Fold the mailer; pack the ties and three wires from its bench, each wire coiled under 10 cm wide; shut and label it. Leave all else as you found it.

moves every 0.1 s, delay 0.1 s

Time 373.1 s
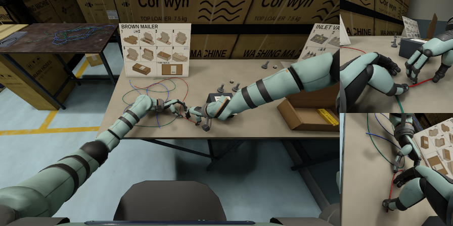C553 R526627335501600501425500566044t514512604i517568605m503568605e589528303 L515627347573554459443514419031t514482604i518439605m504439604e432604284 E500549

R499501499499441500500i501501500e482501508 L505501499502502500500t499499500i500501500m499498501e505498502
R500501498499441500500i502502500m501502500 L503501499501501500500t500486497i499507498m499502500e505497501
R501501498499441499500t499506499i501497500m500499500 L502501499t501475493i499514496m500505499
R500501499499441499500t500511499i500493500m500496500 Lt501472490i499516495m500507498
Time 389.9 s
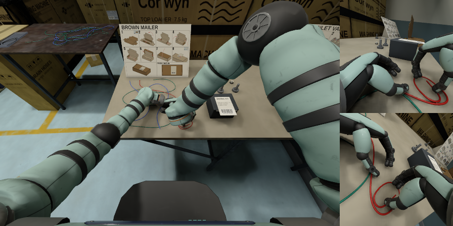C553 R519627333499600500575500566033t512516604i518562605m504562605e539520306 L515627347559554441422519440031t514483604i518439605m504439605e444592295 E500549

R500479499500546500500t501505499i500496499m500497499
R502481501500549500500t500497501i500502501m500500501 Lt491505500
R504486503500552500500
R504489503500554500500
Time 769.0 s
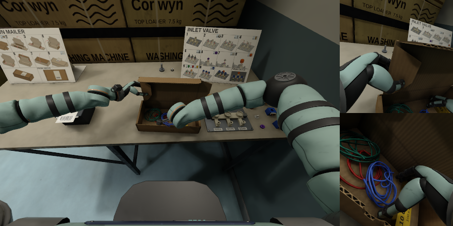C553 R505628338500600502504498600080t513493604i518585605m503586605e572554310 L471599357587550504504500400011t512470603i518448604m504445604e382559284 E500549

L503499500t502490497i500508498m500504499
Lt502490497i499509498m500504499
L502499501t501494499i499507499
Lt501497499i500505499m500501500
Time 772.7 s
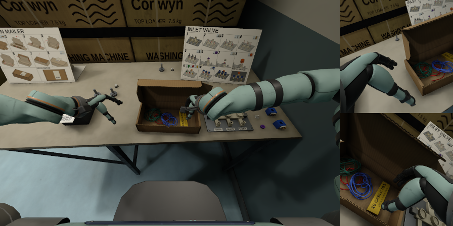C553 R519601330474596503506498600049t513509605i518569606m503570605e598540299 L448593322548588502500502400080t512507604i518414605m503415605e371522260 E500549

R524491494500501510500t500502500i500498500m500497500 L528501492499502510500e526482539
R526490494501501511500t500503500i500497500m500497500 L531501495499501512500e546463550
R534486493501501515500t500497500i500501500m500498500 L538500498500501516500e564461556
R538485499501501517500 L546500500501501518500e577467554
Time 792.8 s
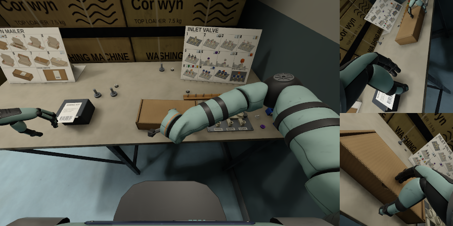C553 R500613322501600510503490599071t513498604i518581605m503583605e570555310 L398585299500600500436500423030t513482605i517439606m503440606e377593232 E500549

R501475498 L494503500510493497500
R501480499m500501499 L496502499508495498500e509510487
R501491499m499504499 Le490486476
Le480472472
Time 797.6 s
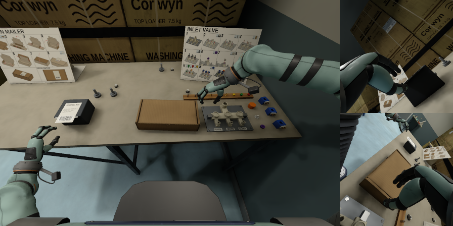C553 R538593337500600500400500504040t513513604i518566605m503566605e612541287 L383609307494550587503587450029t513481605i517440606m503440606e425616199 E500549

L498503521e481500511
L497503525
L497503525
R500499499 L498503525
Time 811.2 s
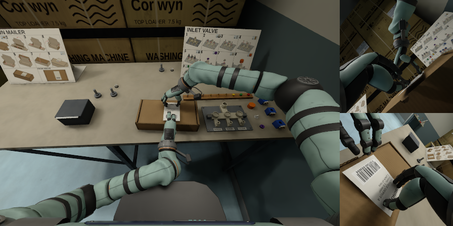C553 R500612348499600501400499502040t513513604i518566605m503565605e581555308 L499606323502554584499584446016t513475604i518447605m503447605e428621253 E500549

L458487495499506501500
L459488498498512501500t499503500i500497500m500497500
Ri500499500 L461488502497515501500t499509500i500491500m500491500
R500508499i500499500 L462489505497516501500t500514500i500486500m500486500
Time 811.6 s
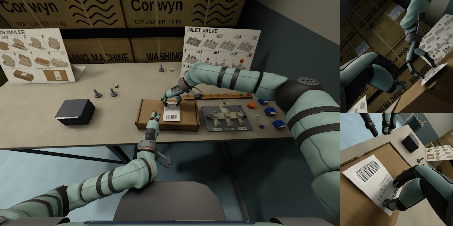C553 R500612348499600501400499502040t513513604i518566605m503565605e581556308 L483601320510556582493583445017t513475604i518446605m503446605e407614253 E500549

R501500499499500499500 L462490507497516501500t500514500i500486500m500486500
R501493497t499502500 L462490508497516501500
R500493484t500500501m500505502e507489499 L462489508497515501500
R499497471m500499500 L462489507497515501500
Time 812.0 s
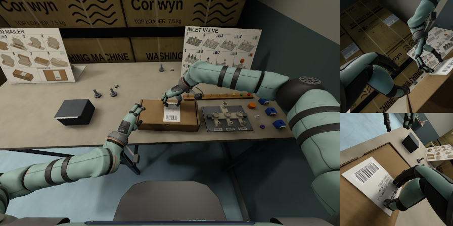C553 R501611347499600500400499502041t512514604i518565605m503569606e582554307 L467597322529560575478580445046t513490605i518431606m503431605e378587255 E500549

R501505477m500497499 L463488506498516501500
R502512490t501500500m500496498 L466490506497515501500
R501510498 L479495505497509501500
R502507499t501500500m501498500 L493499503
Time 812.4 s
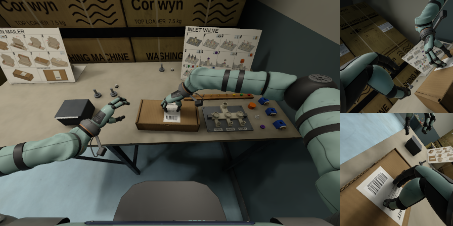C553 R500612340499600501400499502041t512513605i518565605m503568605e585553306 L452593325544563564464577448049t513492604i518430605m503430605e365559248 E500549

R502500500
R502492497t502501500i500501500m501498501
R501491482
R500496468m500499500
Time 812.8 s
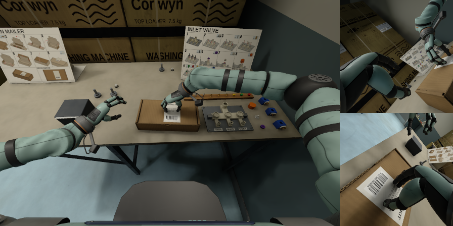C553 R500611339500600500400500502040t512513605i518565605m504566605e586552305 L450593326545564562462577448049t513492604i518430605m503430605e365557247 E500549

R501506475
R501513490m500501500
R501510498
R501507500
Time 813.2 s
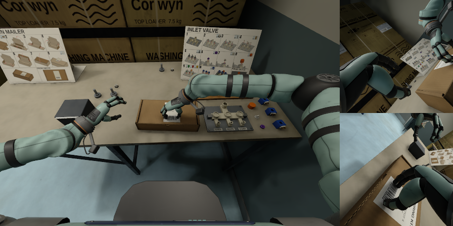C553 R500612331500600501400500502039t513513604i518566605m504564605e589551305 L450593326545564562462577448049t513492604i518430605m503430605e364557247 E500549

Rm500502501
hold
Rm500503501
Rt500500501i500500501
Rm499504502
hold
L501499500
Rm500505501 L502500501
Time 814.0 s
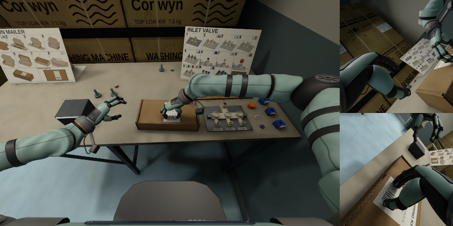C553 R500612331500600500400500502039t513513605i517565606m503564605e588552305 L450593326545564562462577448049t513492604i518430605m503430605e365558248 E500549

Rt500501500i501501500
hold
Rm500505501 L501498500
hold
R503495499t499495500i500507500m499511501
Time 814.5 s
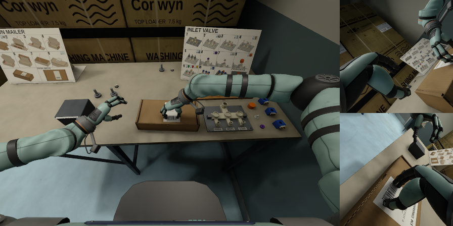C553 R500612331500600500400500502040t513513605i518565605m504565605e588552305 L450593326545564562462577448049t513492604i518430605m503430605e365558248 E500549

R505474499t499488500i500513500m499517501
R514459498t500489500i500511500m500513500
R530462494t500494499i500505499m500503499e526475486
R544472493m501497499e534481479
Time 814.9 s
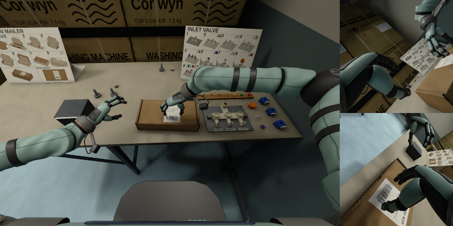C553 R503603330500600500400500502061t512504605i518576606m503579606e592546302 L450593326545564562462577448049t513492604i518430605m503430605e365558247 E500549

R551480494i500499500m500496500
R553485496
R553486496
R552487496i500499500m500499500
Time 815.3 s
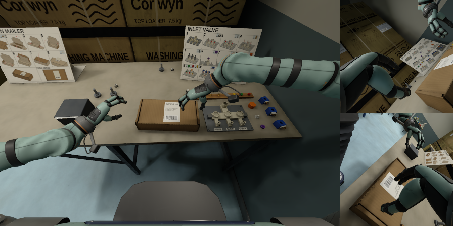C553 R523593328500600501400500502061t512503604i518576605m503577605e608539292 L450593326545564562462577448049t513492604i518430605m503430605e364557247 E500549

R552487495
R541489495
R520494497
Rt500500501
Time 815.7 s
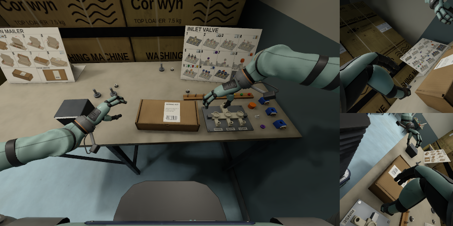C553 R544588326499600501400499502060t512503604i518575605m503576605e619536278 L450593326545564562462577448049t513492604i518430605m503430605e364558247 E500549

hold
hold
hold
hold
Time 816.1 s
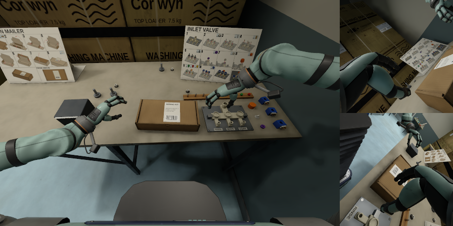C553 R545588326500600500400500502060t512503605i518575605m503576605e620536277 L450593326545564562462577448049t513492604i518430605m503430605e365558247 E500549

hold
hold
hold
hold
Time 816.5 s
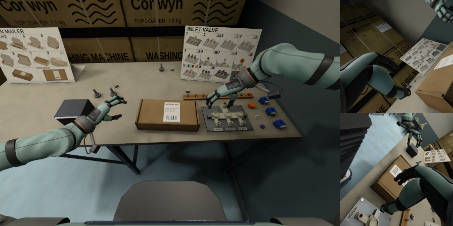C553 R545588326500600500400500502060t512503605i518575605m503576605e619536278 L450593326545564562462577448049t513492604i518430605m503430605e364558247 E500549

hold
hold
hold
hold
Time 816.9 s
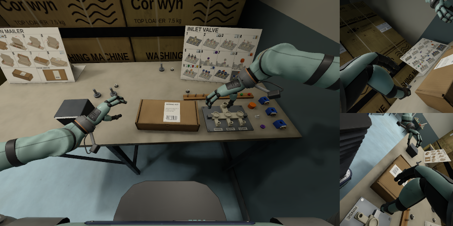C553 R545588326500600500400500502060t512503605i518575605m503576605e619536277 L450593326545564562462577448049t513492604i518430605m503430605e364558247 E500549

hold
hold
hold
hold
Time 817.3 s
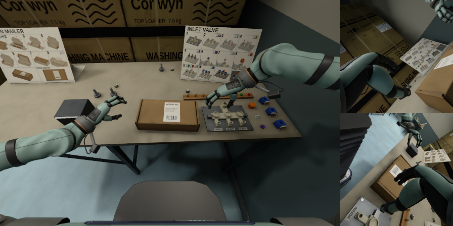C553 R545588326500600500400500502060t512503605i518575605m503576605e619536277 L450593326545564562462577448049t513492604i518430605m503430605e364558247 E500549

done
